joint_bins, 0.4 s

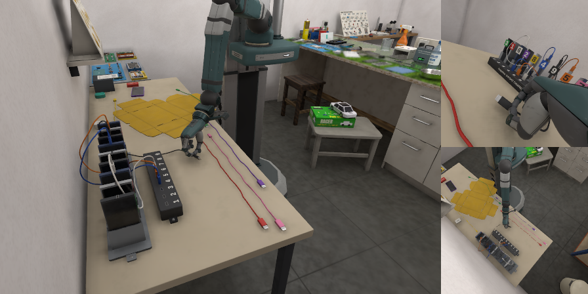R joints 51 66 100 -40 18, 466 -470 17, 34 -13 -93, 38 -89 26, 0, tips 18 39 107, 19 53 109, 7 44 63. Torso joints 685. Base. Camera 1272 -689 556, -79 32 -51, 38 93 0

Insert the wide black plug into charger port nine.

132 103 151 118 73 0 128 128 128 128 128 128 128 128 128 128 128 128 128
